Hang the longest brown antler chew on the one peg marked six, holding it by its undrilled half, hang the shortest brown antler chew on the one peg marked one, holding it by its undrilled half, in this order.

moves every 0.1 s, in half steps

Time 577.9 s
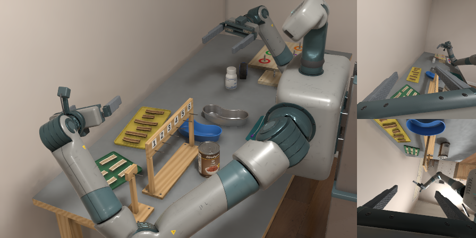C532 R530676661434514426575504434128e620736693 L435668544515527595597476491128e472714450

R502498498 L502498498
B497498500
B489493500
B477486500
B466480500
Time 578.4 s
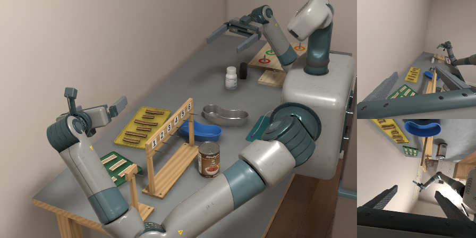C532 R536676662434515426575504434128e626736694 L442669545515527595597476491128e478714451

B457474500
B451470500
B448468501
B447468501
B449469500
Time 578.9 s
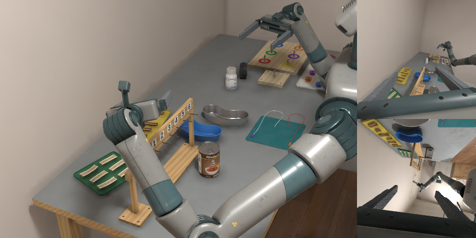C532 R569676666434514426575504434128e656736699 L474668549515527595597476492128e508714455

B453472500
B460476500
B468481500
B479487500
B490494500
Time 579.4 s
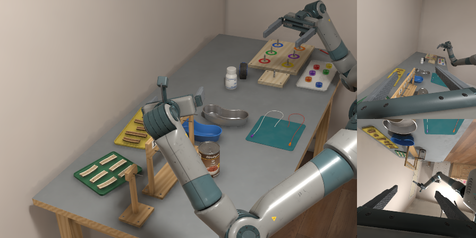C532 R590676670434514426575504434128e679736702 L495668552515527595597477492128e531714459

hold
hold
hold
hold
hold
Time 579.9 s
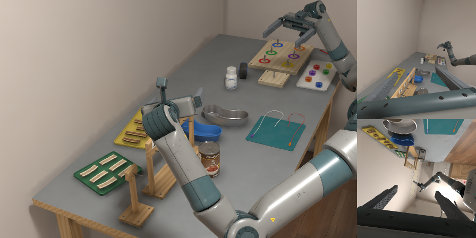C532 R589676669434514426575504434128e679736702 L494668552515527595597476492128e531714458

hold
hold
R488504498500502498500
R476510497501506494491
R454518496504510491500
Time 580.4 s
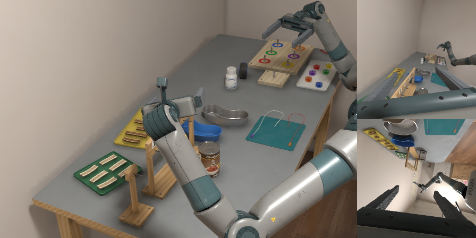C532 R586678669433516427574503433119e679735702 L494668552515527595597476492128e532714458

R431528496505514487490
R407538495506520483500
R391544495506524481491
R383548494507528479500
R380550495507528479491e444470521
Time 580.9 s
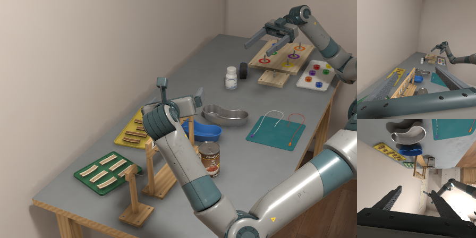C532 R564687668426529439563496422091e674729707 L494668552515527595597476492128e532714458

R380550495507530479500e429476516
R380550495504530480491
R381550493506530481500 L502498498
R383550494506530481491
R382550496506530481500
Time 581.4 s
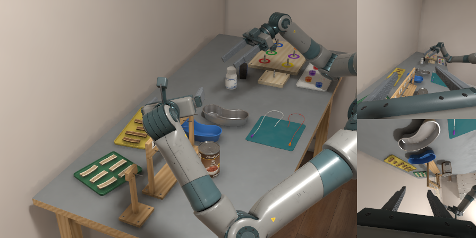C532 R538698667421543456544491411073e657725708 L494668552515527595597476492128e532714458

R382550496506532483491
R382550496506532483500
R383552494505532485491
R385552494505532485500e382512450
R385552494505532485493
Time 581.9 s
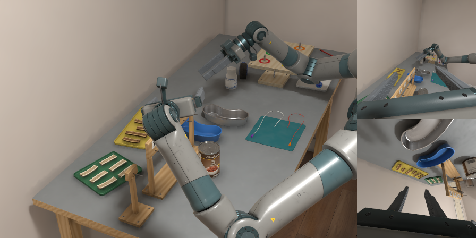C532 R512710666420554476522490403048e633726702 L494668552515527595597476492128e532714458

R385552494505532487500
R387552494505532487497
R387554494505532487500
R389554495507532487500
R389556495506534489500
